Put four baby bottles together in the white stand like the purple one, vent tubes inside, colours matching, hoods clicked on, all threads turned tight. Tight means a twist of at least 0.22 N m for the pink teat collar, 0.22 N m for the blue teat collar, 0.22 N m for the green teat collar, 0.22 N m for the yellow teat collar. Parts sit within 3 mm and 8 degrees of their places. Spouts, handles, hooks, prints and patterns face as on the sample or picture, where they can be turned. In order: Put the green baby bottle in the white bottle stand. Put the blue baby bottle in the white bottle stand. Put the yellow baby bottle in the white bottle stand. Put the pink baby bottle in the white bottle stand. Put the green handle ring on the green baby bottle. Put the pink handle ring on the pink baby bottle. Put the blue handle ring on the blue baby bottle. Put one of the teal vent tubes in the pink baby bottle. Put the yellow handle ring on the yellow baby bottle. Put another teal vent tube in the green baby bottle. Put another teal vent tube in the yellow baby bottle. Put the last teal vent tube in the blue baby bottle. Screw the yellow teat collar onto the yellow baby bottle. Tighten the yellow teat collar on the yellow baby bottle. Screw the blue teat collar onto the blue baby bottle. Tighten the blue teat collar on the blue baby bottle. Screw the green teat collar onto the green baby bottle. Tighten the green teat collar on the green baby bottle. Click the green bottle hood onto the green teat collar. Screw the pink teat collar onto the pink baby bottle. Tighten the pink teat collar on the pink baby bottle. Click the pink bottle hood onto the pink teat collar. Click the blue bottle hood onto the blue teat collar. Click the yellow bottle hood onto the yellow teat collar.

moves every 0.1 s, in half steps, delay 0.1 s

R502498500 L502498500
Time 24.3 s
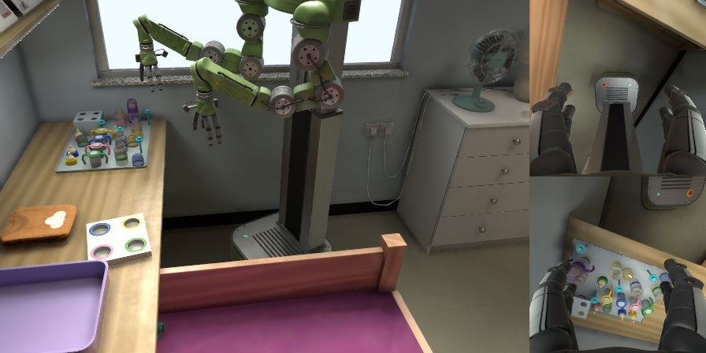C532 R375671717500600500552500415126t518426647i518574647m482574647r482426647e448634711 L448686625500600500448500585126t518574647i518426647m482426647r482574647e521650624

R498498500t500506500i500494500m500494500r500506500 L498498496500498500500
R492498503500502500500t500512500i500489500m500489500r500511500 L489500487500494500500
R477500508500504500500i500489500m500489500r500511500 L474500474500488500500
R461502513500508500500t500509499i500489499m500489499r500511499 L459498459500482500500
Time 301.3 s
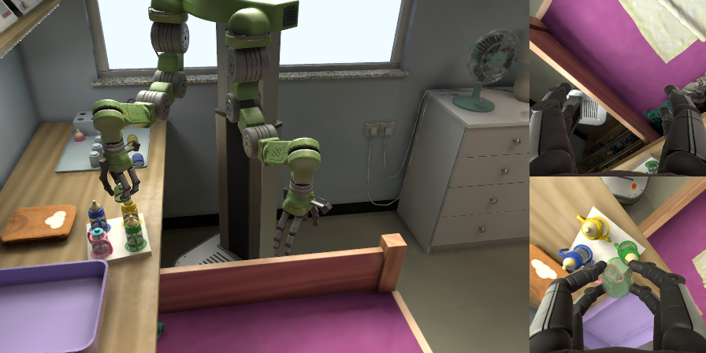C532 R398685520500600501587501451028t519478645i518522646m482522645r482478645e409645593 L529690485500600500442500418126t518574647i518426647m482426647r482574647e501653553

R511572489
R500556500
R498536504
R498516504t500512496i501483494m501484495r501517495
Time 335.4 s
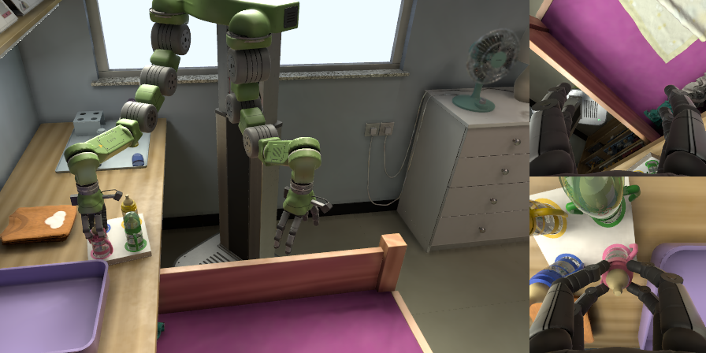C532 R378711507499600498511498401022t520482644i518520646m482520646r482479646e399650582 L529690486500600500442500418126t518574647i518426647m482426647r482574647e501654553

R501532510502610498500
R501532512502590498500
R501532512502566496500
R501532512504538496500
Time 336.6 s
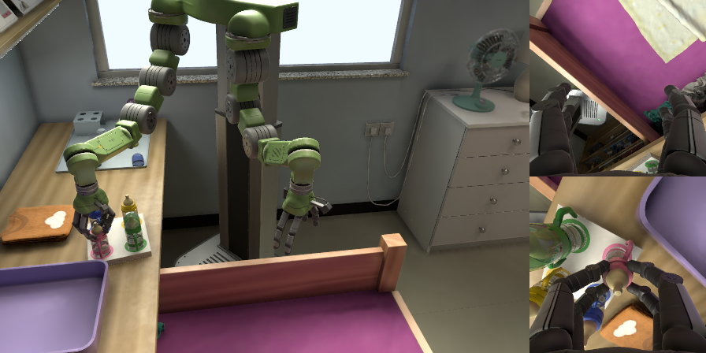C532 R378710507499600499436499423022t520482644i518520646m482520646r482479646e399651582 L529690486500600500442500418126t518574647i518426647m482426647r482574647e501654553

Rt499499500i500493497m500493497r500508497
Rt499485502i500512501m500512501r500489501
Rt499482502i500515501m500515501r500485501
R500500504t499482502i500518501m500518502r500483501
R498486504t500493500i500510500m500510500r500490500
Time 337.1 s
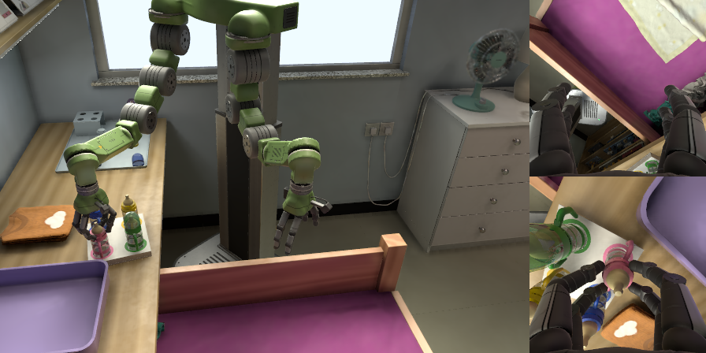C532 R378711507500600500436500424040t519471646i518527646m482527646r482473646e399651582 L529690486500600500442500418126t518574647i518426647m482426647r482574647e501654553

R497472508t500499500i500503500m500502500r500498500
R491452515500498500500t500502500i500499500
R484434525500494500500t500502500i500498500
R471420540500492500500
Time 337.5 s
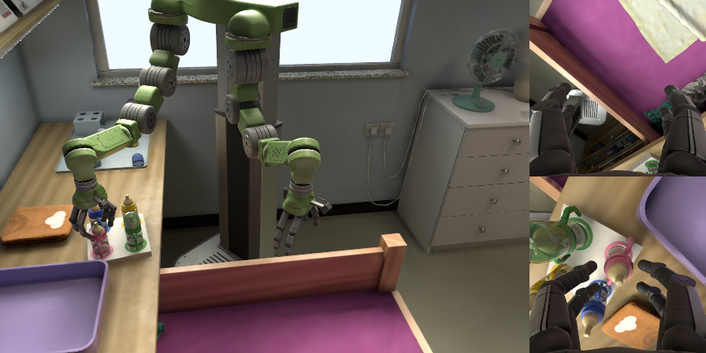C532 R377706508500600500436500423056t519464647i518536647m482536647r482464647e398651583 L529690485500600500442500418126t518574647i518426647m482426647r482574647e501653553

R460416557502490500500
R451420568502492500500
R448432576
R447458588502494498500
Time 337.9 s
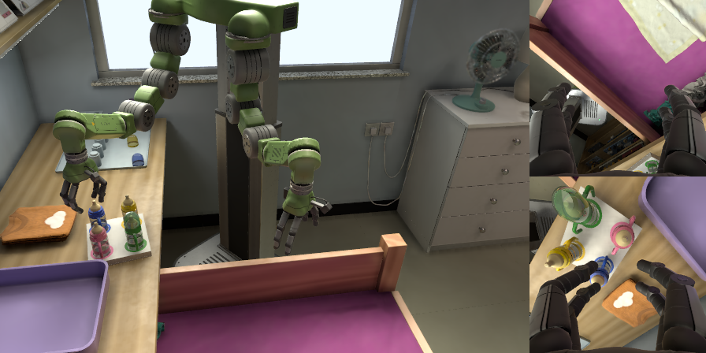C532 R369689518500600499441499419054t518465647i518535647m482535647r482465647e395650588 L529690486500600500442500418126t518574647i518426647m482426647r482574647e501653553

R448486598502490498500
R452514605502488500500
R460532605502488500500
R472544606502488500500
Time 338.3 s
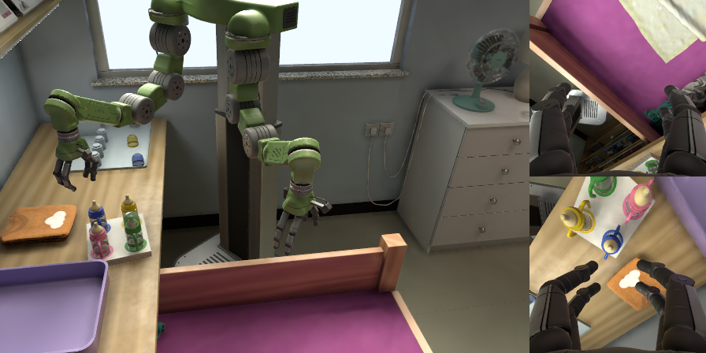C532 R358685537500600499446499416054t518465647i518535647m482535647r482465647e392651602 L529690486500600500442500418126t518574647i518426647m482426647r482574647e501653553

R482548607502488500500
R492550608504488500500
R498550608504488500500
R504548609502490500500
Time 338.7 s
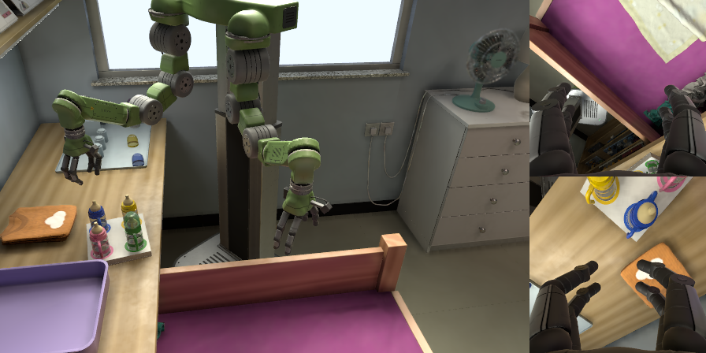C532 R354694559500600499453499411054t518465647i518535647m482535647r482465647e396660618 L529690486500600500442500418126t518574647i518426647m482426647r482574647e501654553

R508548607502490500500
R511548593502490500500
R510544575502492500500
R508536549
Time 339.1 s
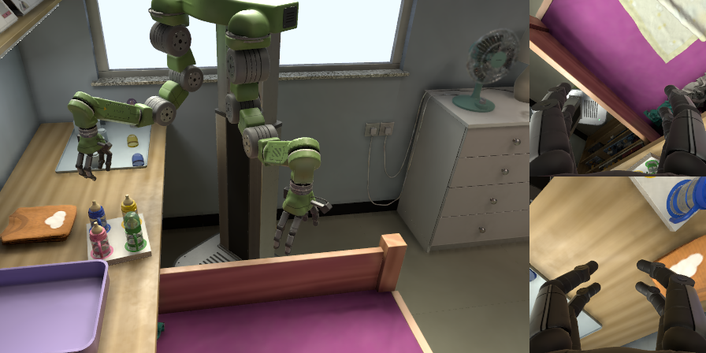C532 R355704581500600499460499408054t518465647i518535647m482535647r482465647e405668634 L529690486500600500442500418126t518574647i518426647m482426647r482574647e501654553

R504526528
hold
R502504506500498500500
Re509452509
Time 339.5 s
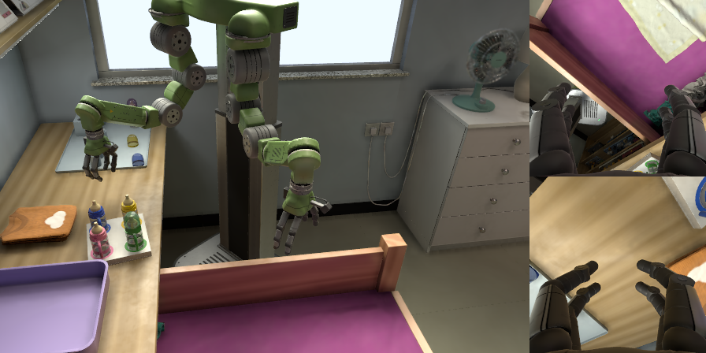C532 R356710587500600500462500408054t518465647i518535647m482535647r482465647e408671639 L529690486500600500442500418126t518574647i518426647m482426647r482574647e501654553

Re507450509
R500498502
hold
hold
B498498494
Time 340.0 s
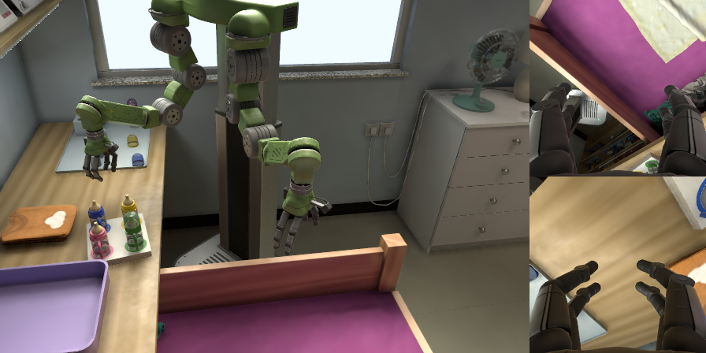C532 R356710588500600500463500407054t518465647i518535647m482535647r482465647e409671639 L529690486500600500442500418126t518574647i518426647m482426647r482574647e501654553

B496493483
B494488469
B492483457
B490479447
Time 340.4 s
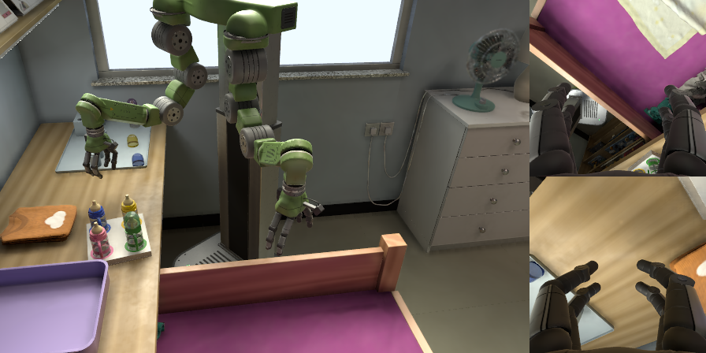C532 R354710595499600500458500409054t518465647i518535647m482535647r482465647e408671645 L522690485500600500439500421126t518574647i518426647m482426647r482574647e497654554

B488475438
B486472431
B485470426
B484470423
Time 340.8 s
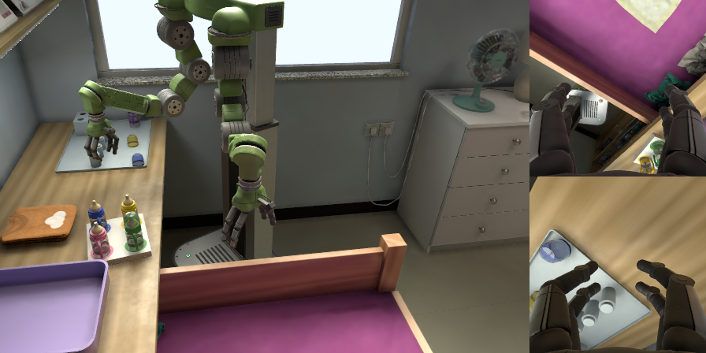C532 R345710627500600500443500418054t518465647i518535647m482535647r482465647e408671666 L491690489500600500426500433126t518574647i518426647m482426647r482574647e479654561

B484470422
B484470423
B485471426
B486474433
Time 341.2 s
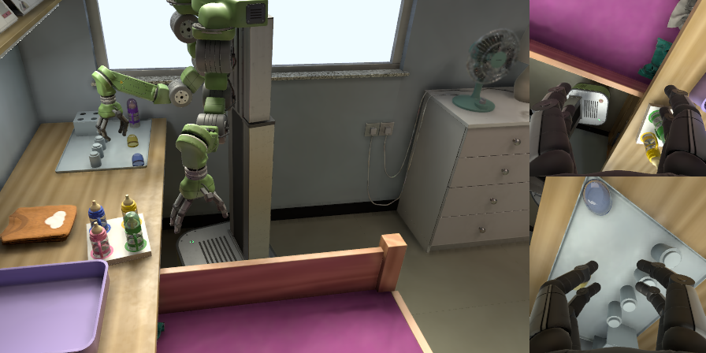C532 R344710669500600500426500433054t518465647i518535647m482535647r482465647e414671692 L454690501500600500412500452126t518574647i518426647m482426647r482574647e459654574

B488477441
B490480450
B493484460
B495489472
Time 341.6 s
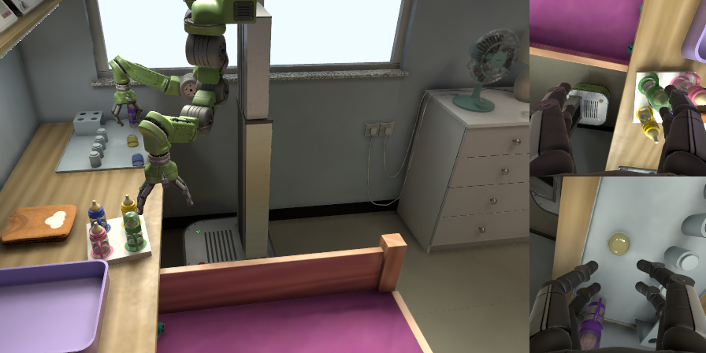C532 R350710702500600500415500448054t518465647i518535647m482535647r482465647e423671711 L428689517500600500405500469126t518574647i518426647m482426647r482574647e446654587

B497494485
hold
hold
hold
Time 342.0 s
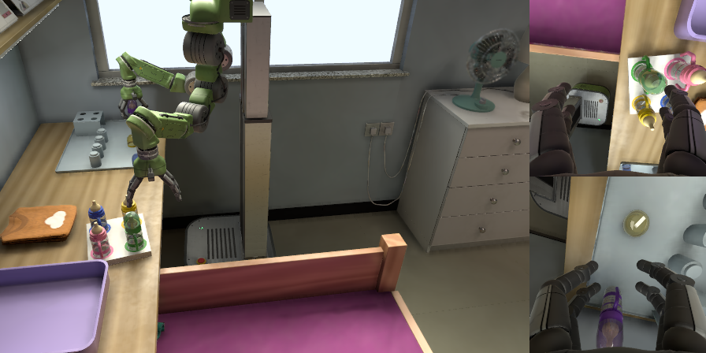C532 R353710711500600500412500452054t518465647i518535647m482535647r482465647e426671717 L420689523500600500403500474126t518574647i518426647m482426647r482574647e442654591

hold
hold
hold
R502500504500498502500
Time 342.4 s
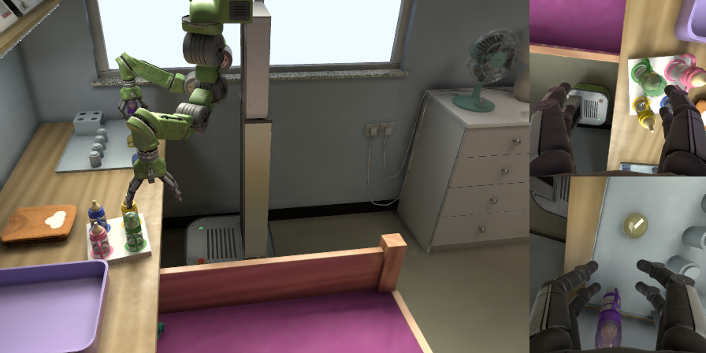C532 R353710710500600500412500452054t518465647i518535647m482535647r482465647e426671717 L421690522500600500404500474126t518574647i518426647m482426647r482574647e442654591

R500498502500494502500
R498498500500488504500e504496500
R496498500502484506500
R496498502501478508500
